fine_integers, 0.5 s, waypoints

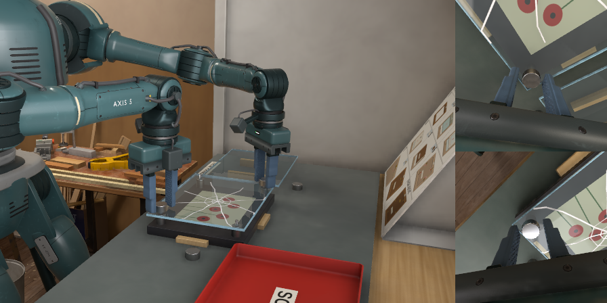R 431 -90 72, -1 0 -100, 45 89 0, 36. L 580 119 70, -1 1 -100, -71 71 1, 36. Base. Camera 810 -882 431, -29 91 -28, 95 31 2
43052,-9027,7174,-7263,-30460,-4,3564,58029,11857,6978,12035,-28975,-161,3567,0,0,0

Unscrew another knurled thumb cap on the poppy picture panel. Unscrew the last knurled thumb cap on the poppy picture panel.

43055,-9046,7118,-22999,-21296,125,3564,58015,11862,6940,-6057,-30742,-87,3567,-17,-7,-1
